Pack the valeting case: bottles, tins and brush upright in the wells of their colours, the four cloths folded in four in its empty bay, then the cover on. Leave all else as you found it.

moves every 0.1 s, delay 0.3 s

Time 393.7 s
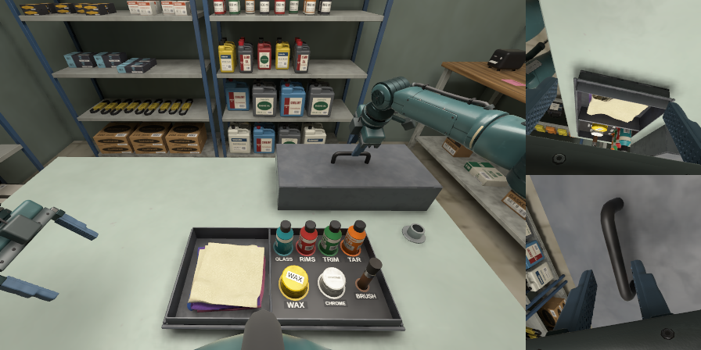C540 R571598397500592539500539408036e593544304 L413599304557582500500500600108e366540232 E500540

R500511505
R500510504500500500497
R500506502
hold
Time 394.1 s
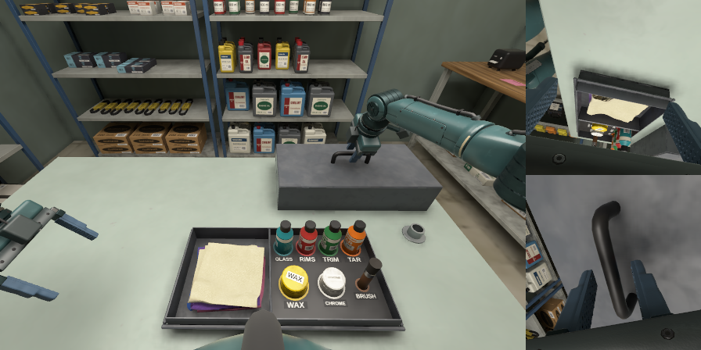C540 R571604399500592539501539408036e590547305 L413599304557582500500500600108e366540232 E500540

hold
hold
hold
R500500501500500500467
hold
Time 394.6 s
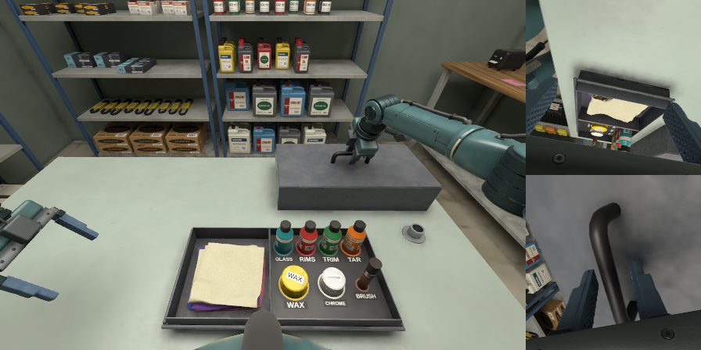C540 R571606399500592539501539408033e589548305 L413599304557582500500500600108e366540232 E500540

hold
hold
hold
hold
hold
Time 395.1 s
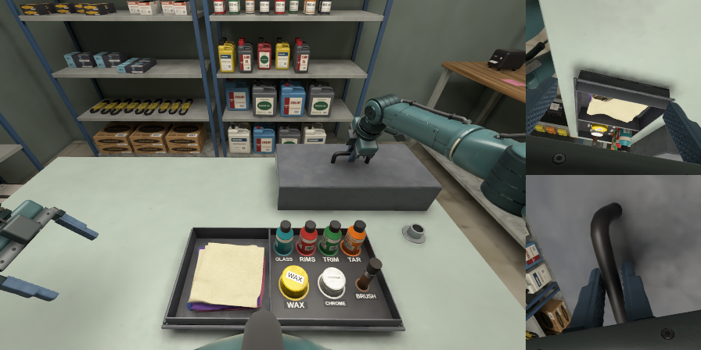C540 R571606400500592539501539408013e589548306 L413599304557582500500500600108e366540232 E500540

hold
R500494500
R500488500
R500481500
R499478499
R499475496e507485498
R499474494
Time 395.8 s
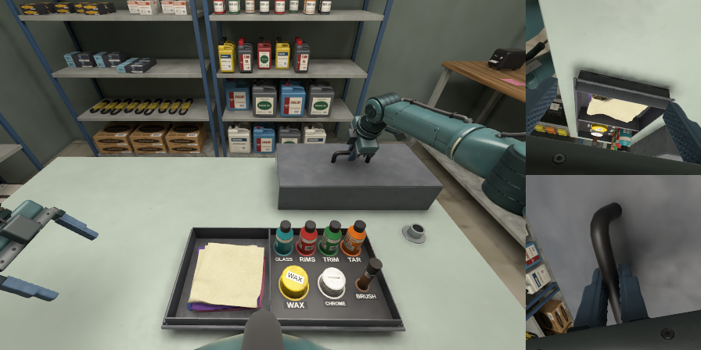C540 R571604399500592539501539408013e589546305 L413599304557582500500500600108e366540232 E500540

R498472492
R497472491
R498471491
R497471490
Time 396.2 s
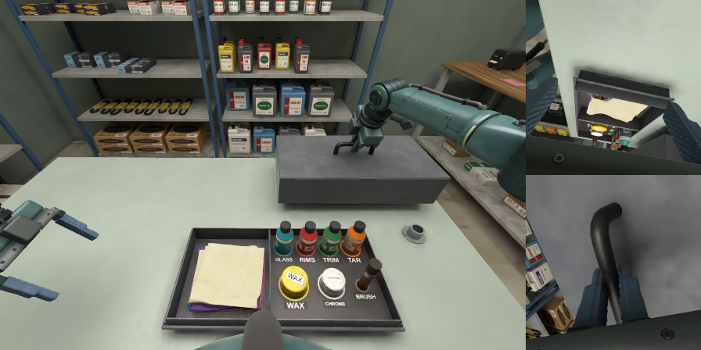C540 R570595398500592539501539408013e593541304 L413599304557582500500500600108e366540232 E500540

R498472490
R497472491
R498472491
R497473491
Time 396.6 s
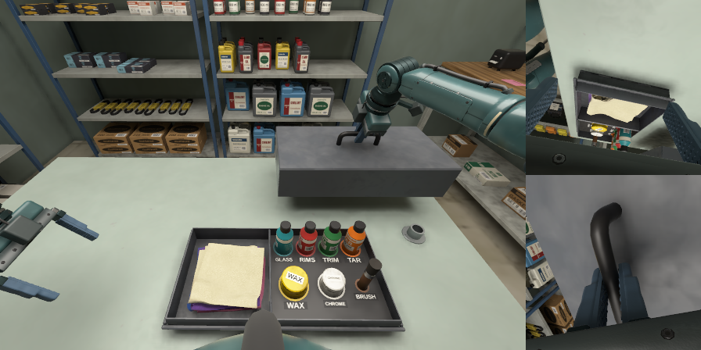C540 R569583394500592539501539408013e596536302 L413599304557582500500500600108e366540232 E500540

R498477493e503488497
R499483494e503490497
R500491497e502495498
Re500498500
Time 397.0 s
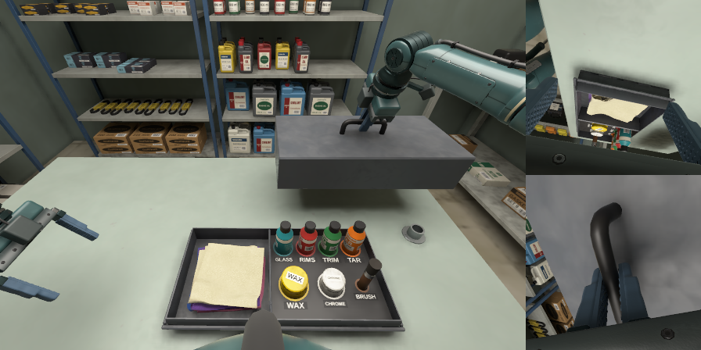C540 R569572390500592539501539408013e598531300 L413599304557582500500500600108e366540232 E500540

R499498500
hold
hold
hold
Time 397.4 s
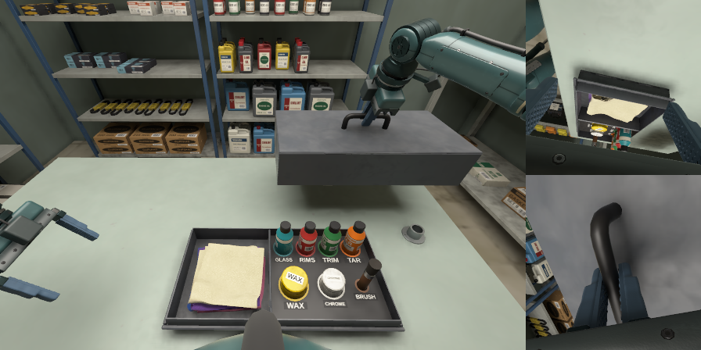C540 R569570389500592539501539408013e599530300 L413599304557582500500500600108e366540232 E500540

R496498494
R492498488
R486498481
R481498476
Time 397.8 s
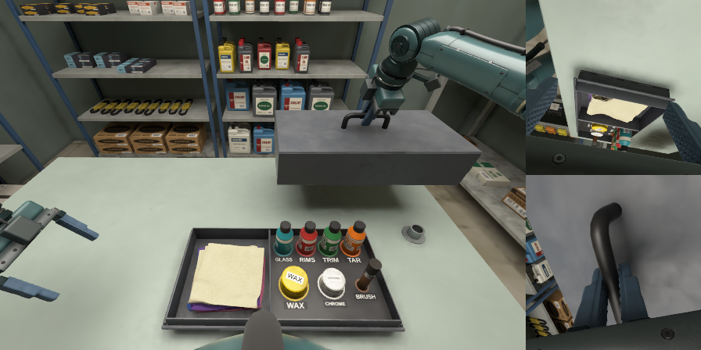C540 R568570389500592539501539408013e599530300 L413599304557582500500500600108e366540232 E500540

R478499472
R477499470
R477499470
R476498470e504494496
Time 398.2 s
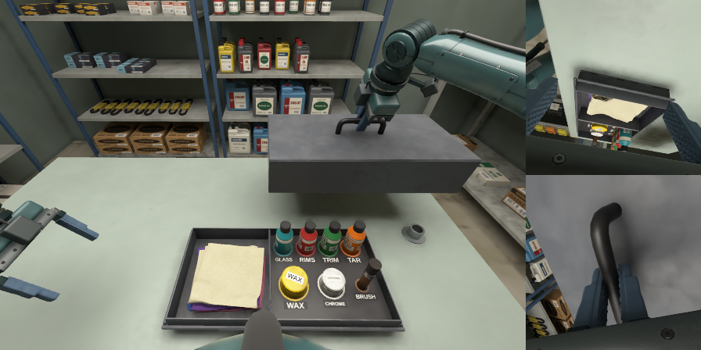C540 R560570379500592539500539408013e603530297 L413599304557582500500500600108e366540232 E500540

R476498470
R476499470
R477499470
R477499470
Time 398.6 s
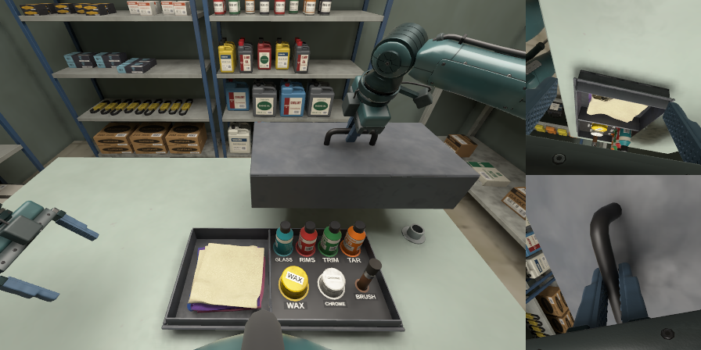C540 R550570366500592539500539408013e606529295 L413599304557582500500500600108e366540232 E500540

R477499470
R476499470
R476499470
R476499470
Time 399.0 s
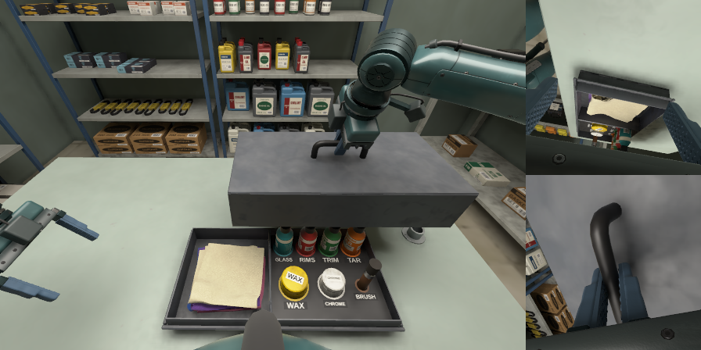C540 R540570353500592540500540408013e605528295 L413599304557582500500500600108e366540232 E500540

R477499470e489493506
R477499470e489492506
R477499470e487493507
R477499471e483495509
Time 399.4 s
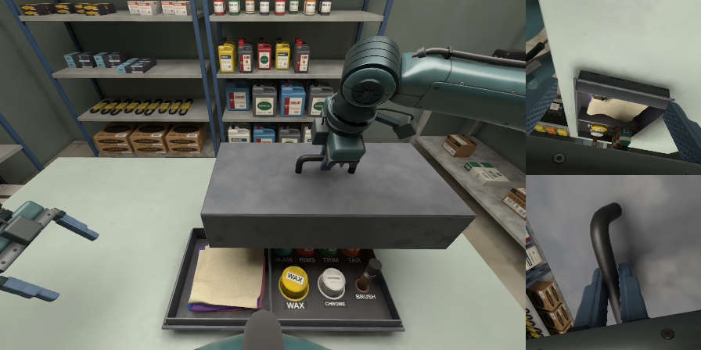C540 R530570341500592540500540408013e602526297 L413599304557582500500500600108e366540232 E500540

R476499471e483493509
R477499471
R479499472
R481498475
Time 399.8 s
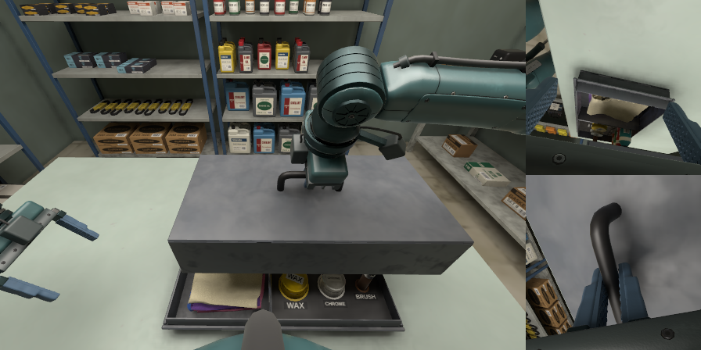C540 R520571328500592540500540408013e595524301 L413600304557582500500500600108e366540232 E500540

R486499482
R491499489
hold
hold
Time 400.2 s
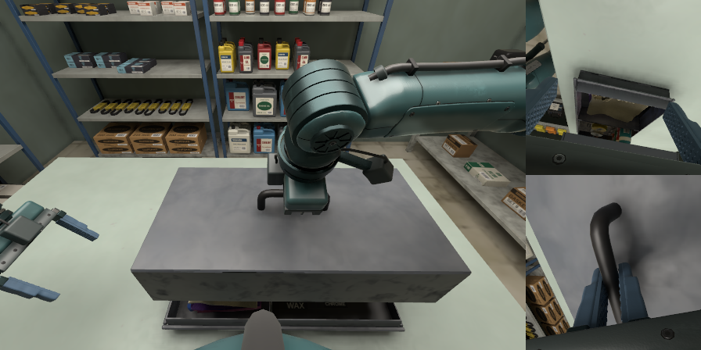C540 R512571318500592540500540408013e587522304 L413600304557582500500500600108e366540232 E500540

hold
R499505500
R498513500
R498518500
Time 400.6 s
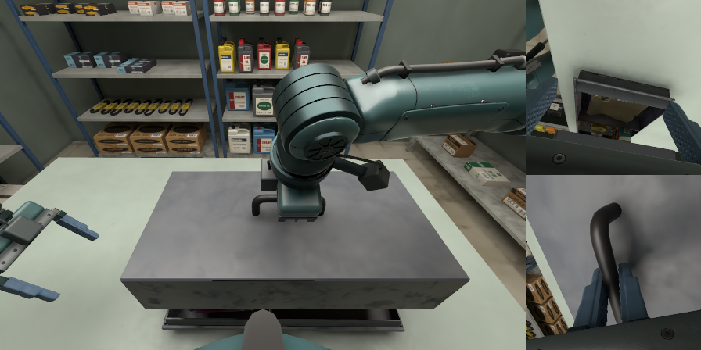C540 R511571317500592540501540408013e586521305 L413600304557582500500500600108e366540232 E500540

R498518501
R499518501499501500500
R499517500
R499516499500500500500
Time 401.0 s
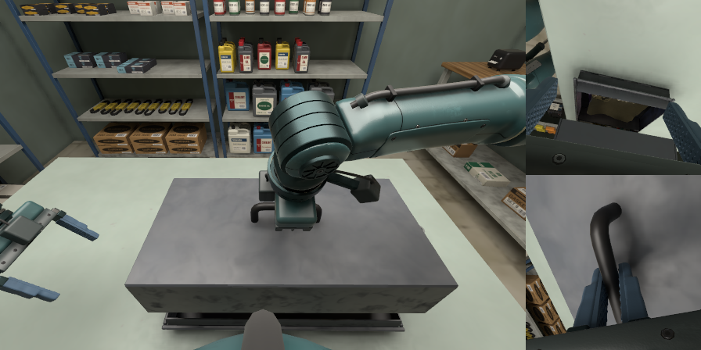C540 R510578317500592540501540408013e585526306 L413600304557582500500500600108e366540232 E500540

R500515499
R500514499
R500511499
R500506499
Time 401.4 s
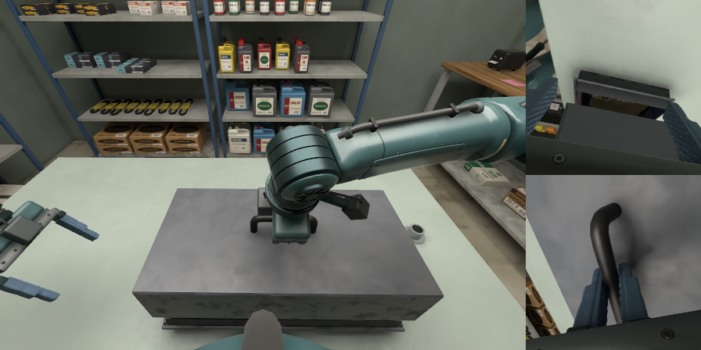C540 R510586317500592540500540408013e584530307 L413600304557582500500500600108e366540232 E500540

hold
hold
hold
hold
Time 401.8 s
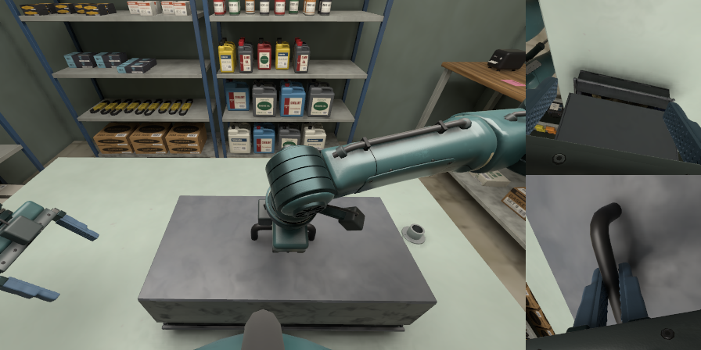C540 R510590317500592539500539408013e584532307 L413600304557582500500500600108e366540232 E500540

R501500500
R501502501
R501505500
R500506500
R500506500
R500506500e498499500
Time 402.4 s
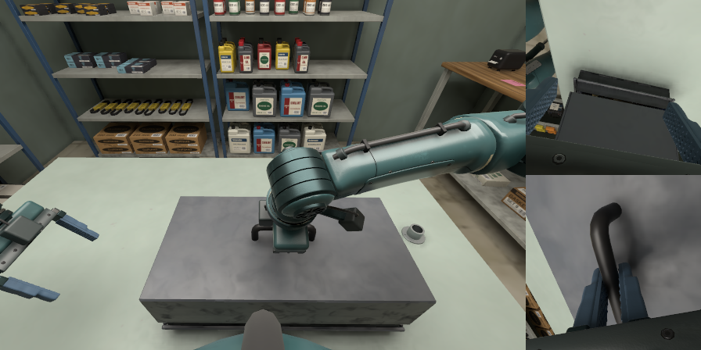C540 R511592318500592539500539408013e584533307 L413600304557582500500500600108e366540232 E500540

R500506499
R500505499
R500504499
R500504499
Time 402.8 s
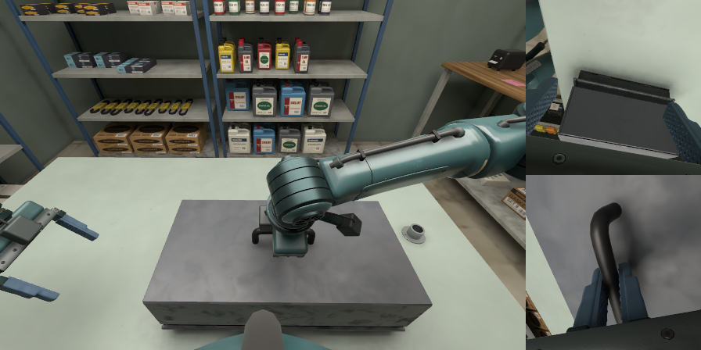C540 R511594318500592539500539408013e584533307 L413599304557582500500500600108e366540232 E500540

R500503499
R500502500
R500502500
R500502499
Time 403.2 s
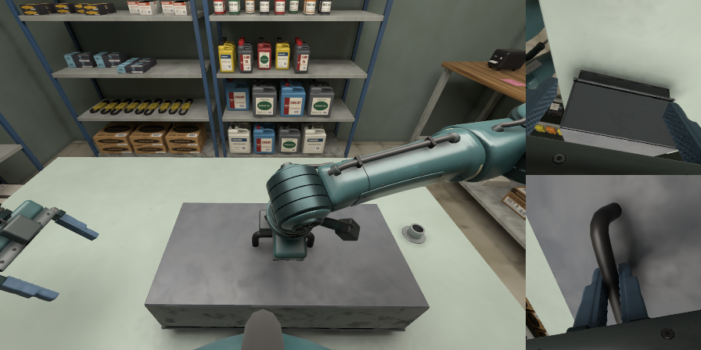C540 R511597318500592539500539408013e584535308 L413599304557582500500500600108e366540232 E500540

hold
R500503499
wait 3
R500504499
R500505499
R500506499
R500507499
R500508499
R500510499
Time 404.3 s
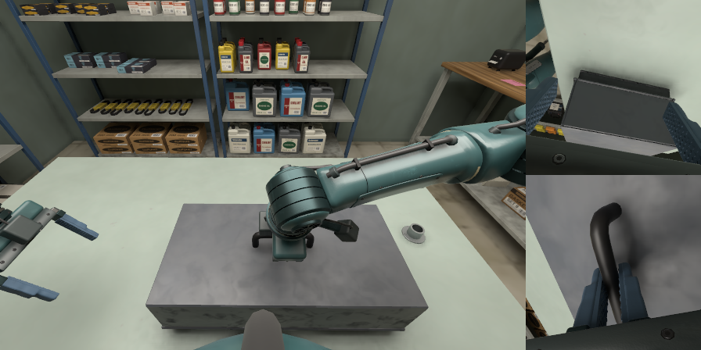C540 R511597318500592540500540408013e584535308 L413599304557582500500500600108e366540232 E500540

R500511499
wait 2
R500509499
R500506499
R500504499
R500501499
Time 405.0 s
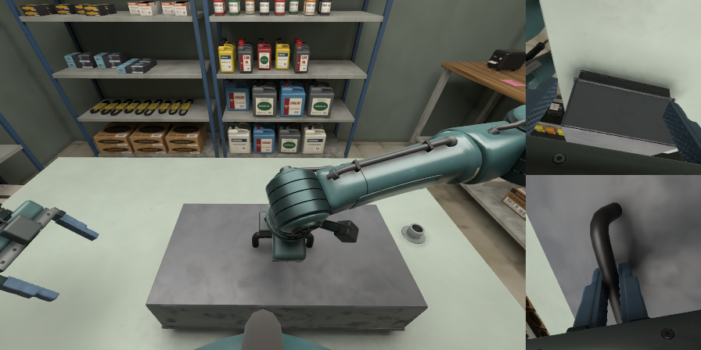C540 R511597318500591541500541409013e584536308 L413599305557582500500500600108e366540232 E500540

R500499499
R500497499
R500496499
R500495500
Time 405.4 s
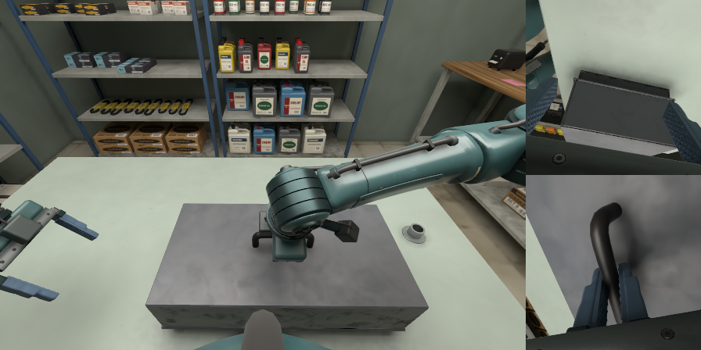C540 R511597318500592540500540408013e584535308 L413599304557582500500500600108e366540232 E500540

R500495500
hold
hold
hold
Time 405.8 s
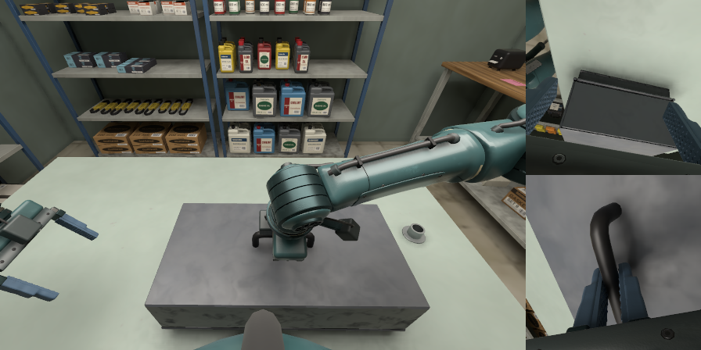C540 R511596318500592539500539408013e584535308 L413599304557582500500500600108e366540232 E500540

R500495500
R500491500
R500487500
R500486500
R500488499
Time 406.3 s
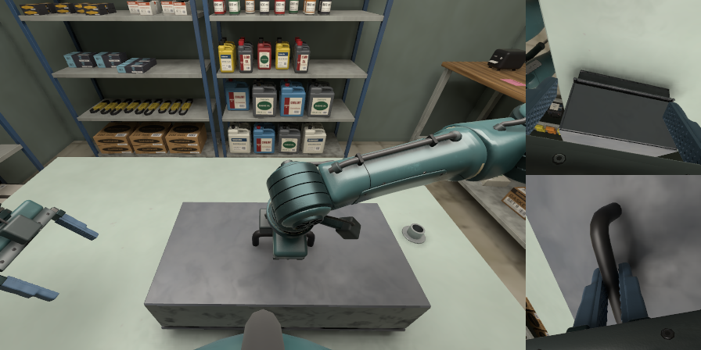C540 R511595318500592539500539408013e584534307 L413599304557582500500500600108e366540232 E500540

R500491500
R500497500
R500503500
R500507499
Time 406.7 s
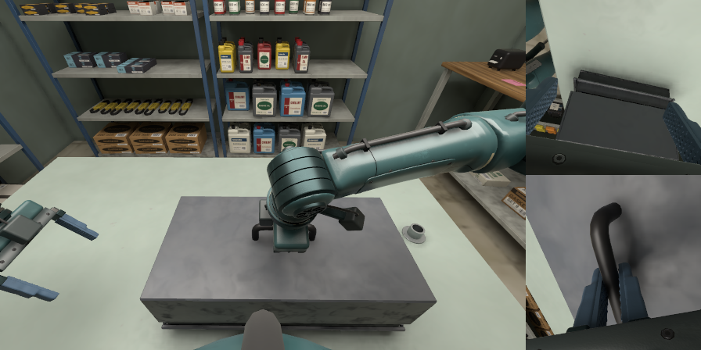C540 R511590318500592539500539408013e584532307 L413599304557582500500500600108e366540232 E500540

R500508499
R499507499
R499505499
R500504500
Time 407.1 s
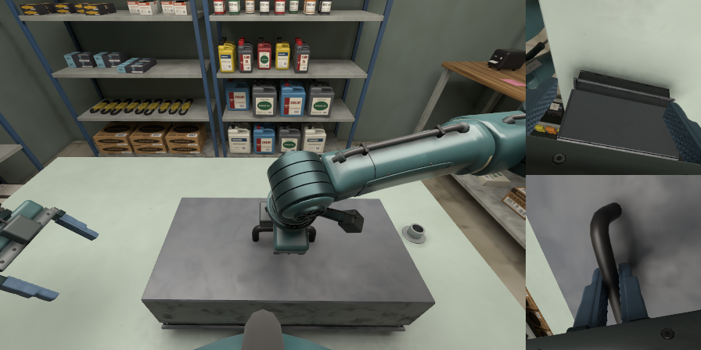C540 R511593318500592540500540408013e584533307 L413599304557582500500500600108e366540232 E500540

R500503500
hold
R500499499
hold
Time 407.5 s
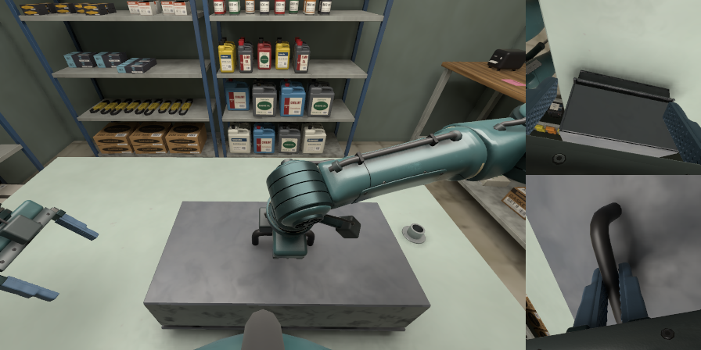C540 R511596318500592539500539408013e584535308 L413599304557582500500500600108e366540232 E500540

hold
R500500500
R500501500
hold
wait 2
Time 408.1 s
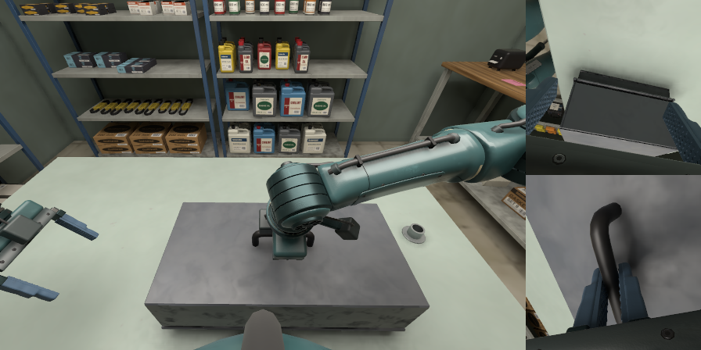C540 R511597318500592539500539408013e584535308 L413599304557582500500500600108e366540232 E500540

R500499499
R500500499
hold
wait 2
R500500500
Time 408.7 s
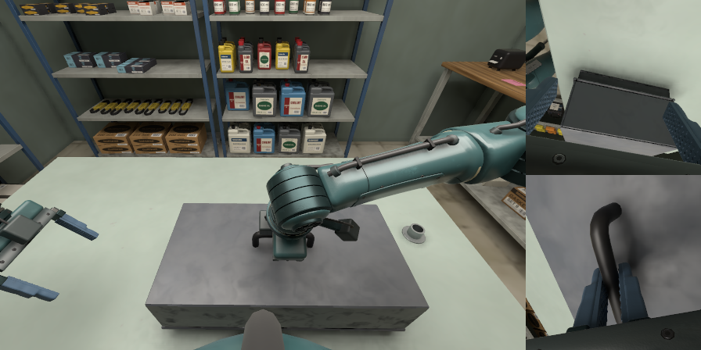C540 R511597318500592539500539408013e584536308 L413599304557582500500500600108e366540232 E500540

R500502500
R500504499
R500507499
R500509499
R500511499
R500512499
R500514499
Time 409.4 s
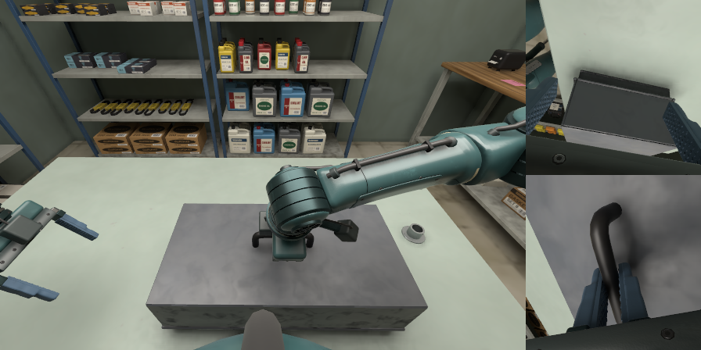C540 R511598318500592540500540408013e584536308 L413599305557582500500500600108e366540232 E500540

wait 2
R500510499
R500506499
R500503499
R500501499498500500521
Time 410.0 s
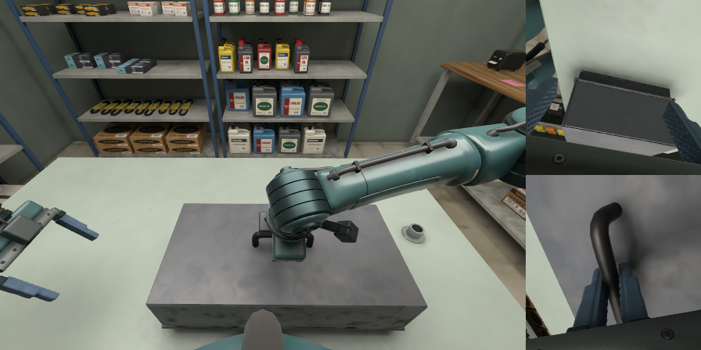C540 R511597319500591541500541409013e584536308 L413599305557582500500500600108e366540233 E500540

hold
hold
hold
R500500500
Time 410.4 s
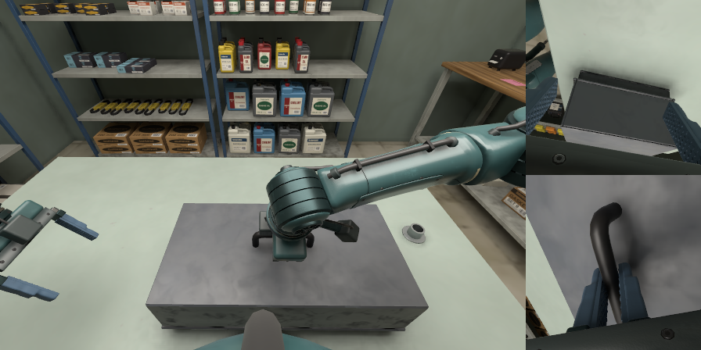C540 R511597318500592540500540408019e584536308 L413599304557582500500500600108e366540232 E500540

hold
hold
hold
R500493497e499492500
R500486494501500500504
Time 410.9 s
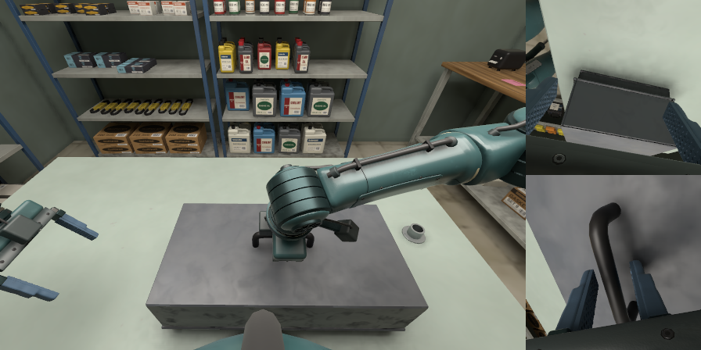C540 R511597318500592539500539408034e584536308 L413599304557582500500500600108e366540232 E500540

R500481491
R501478490500500500510
R503475493
R507474497500500499527
